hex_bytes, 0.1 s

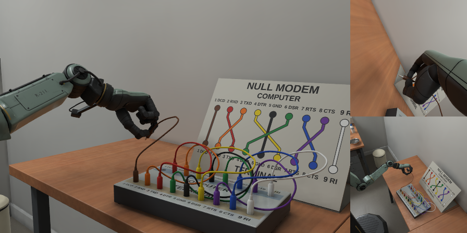R -66 216 967, 60 79 -12, 55 -29 79, 0, tips 22 44 128, 24 68 131, 8 54 76, -14 52 67. Base. Camera 326, 0 17 99, 100 0 0

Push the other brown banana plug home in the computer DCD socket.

7787CA7ED78372E74AFFF800800800800800800800800800800800800800800800
